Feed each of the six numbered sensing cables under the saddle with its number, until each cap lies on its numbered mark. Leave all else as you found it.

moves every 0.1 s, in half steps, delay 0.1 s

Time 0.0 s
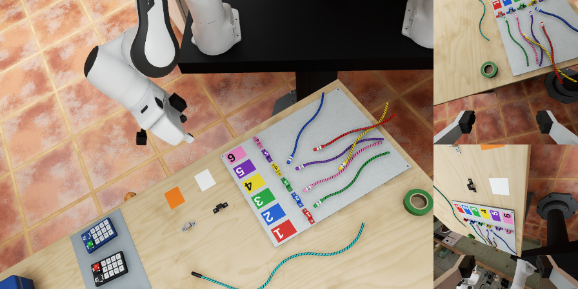C560 R435705371551584482468538587080e437600478 L591702351446581476479515597080e618598461

hold
L491500496500500502500
L460500487501504506500
L406502471503508515500
L349506461506510523500
L307510465507514530500
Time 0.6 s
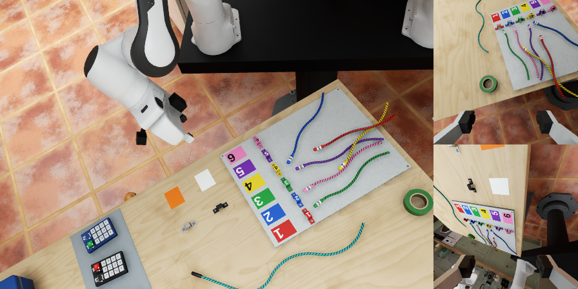C560 R435705371551584482468538587080e437600478 L571703345437575481482510598080e614600452

L289512478508516532500e441534418
L300514495509514530500e435536433
L340514508506510523500
L405508509503504515500
L463502503501500508500
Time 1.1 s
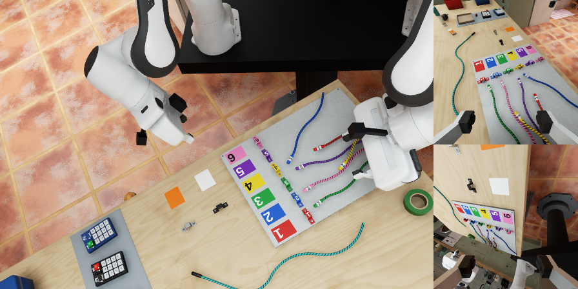C560 R435705371551584482468538587080e438600478 L526706344420560494492500600080e601608436

R500500500
hold
L502500500
hold
R500500500
R495494507 L498510500500500498460
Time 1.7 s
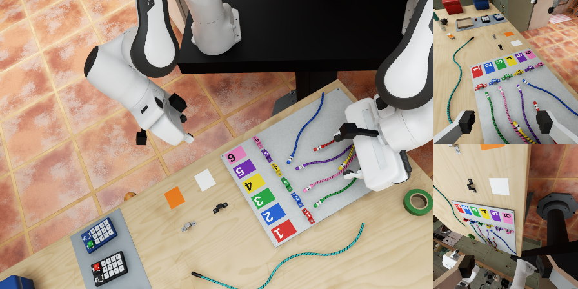C560 R435705371551584482468538587080e437600478 L525706344419559493491500600080e601608435

R486484520 L496528499501496496460
R476470532 L489550502501490496460
R468462543 L487566502501484494500
R468462541 L484578501502482490500
R474470534 L482582501500482488461
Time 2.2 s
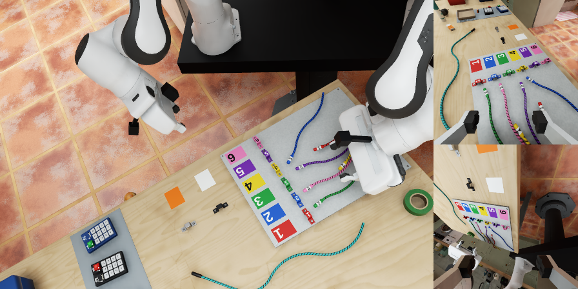C560 R430699378551584482468538587080e438598486 L524716344422561488484499599059e597611432

R484482520 L476576498502486486500
R494492509 L470564495503492482500
L471550493503496484500
L480538496502500490500
L494524497501500496500
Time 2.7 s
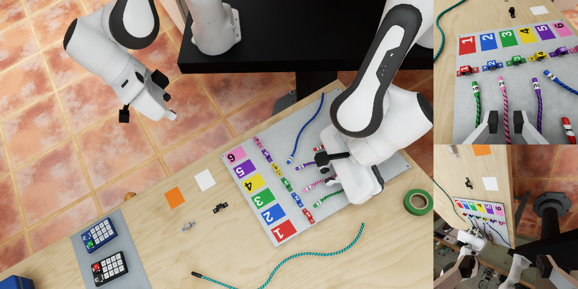C560 R427695383551584482468538587080e438597492 L517735343433572482474500597020e587621424

L498512500
L498504502
hold
hold
L500500500500500500480
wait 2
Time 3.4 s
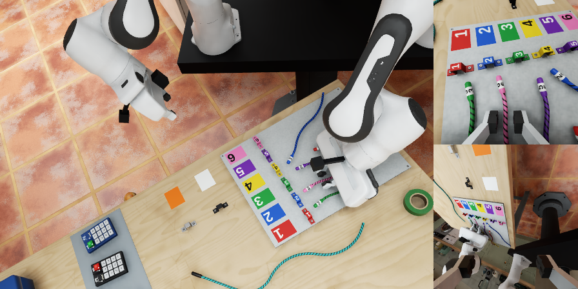C560 R427695383551584482468538587080e438597492 L516738343434573483474500597020e586623423

hold
hold
hold
L500496500
L500478500
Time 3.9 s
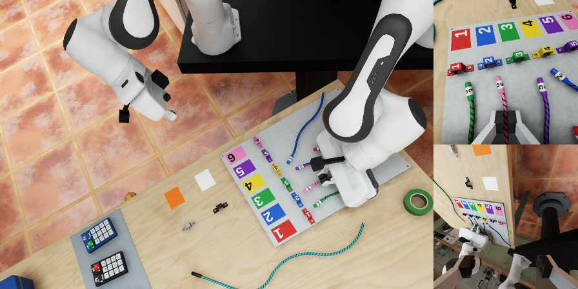C560 R427695383551584482468538587080e438597492 L516738343434573483474500597005e586623423

L500454500
L500426500
L499412504
L494410521
L486424546
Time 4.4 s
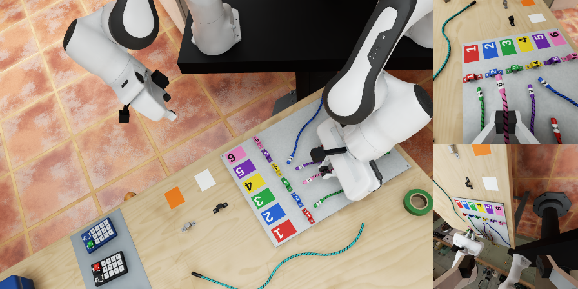C560 R427695383551584482468538587080e438597492 L516721343434573482474500597005e591614432

L477452571500498500500
L472480586
L471496592500498498500
L471500594
L471502596500498500500
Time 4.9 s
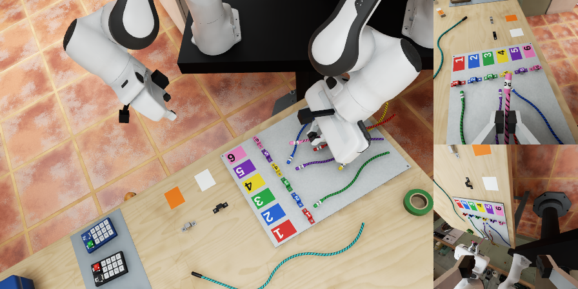C560 R427695383551584482468538587080e438597491 L510712362434573481472500596005e593607443

L471504596
L471504596
L471502596502498498500
L473504597
L472508590
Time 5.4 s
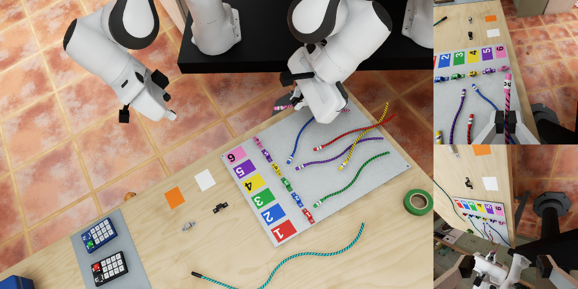C560 R427695383551584482468538587080e438597492 L502712388435573480470500595005e593604452

L472530556500500500500
L471554513
L479572470502500498500e446534464
R500500500 L486574445
L487572435
